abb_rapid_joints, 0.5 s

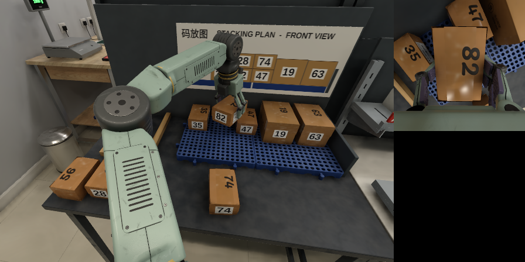R joints -27 110 88 71 72 83 -5, 864 -144 978, 20 -17 -97, -64 -77 0, 82. Torso joints 611. Base. Head -1 38. Camera 242 -2 1353, 79 -2 -61, -2 -100 0
MoveAbsJ [-27.5,110.2,88.2,70.9,72.5,83.1,-5.4], vmax, fine, tool0;
g_MoveTo 81.9;
Set_torso [610.5];
Set_base [0.0,0.0,0.0];
Set_head [-1.4,37.8];

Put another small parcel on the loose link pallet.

MoveAbsJ [-19.7,107.0,96.8,59.9,79.0,79.6,-29.6], vmax, fine, tool0;
g_MoveTo 80.2;
Set_torso [609.6];
Set_base [0.0,-0.2,0.0];
Set_head [-1.6,37.8];
